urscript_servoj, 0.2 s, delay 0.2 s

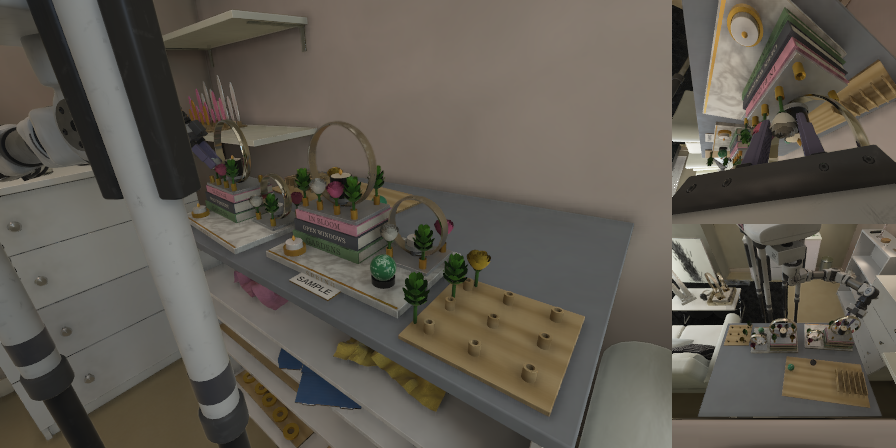R joints -85 81 78 99 66 87 -117, 686 185 166, 12 -56 -82, 98 21 0, 35. Torso joints 665. Base. Camera -133 -405 351, 88 26 -39, 25 -96 -7
servoj([-1.4751, 1.4066, 1.3663, 1.7239, 1.1573, 1.5239, -2.0491])
rq_move(175)
set_torso([0.665])
set_base([0.000, 0.000, 0.0000])

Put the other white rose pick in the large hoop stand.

servoj([-1.4785, 1.3949, 1.3806, 1.7263, 1.1700, 1.5142, -2.0412])
rq_move(179)
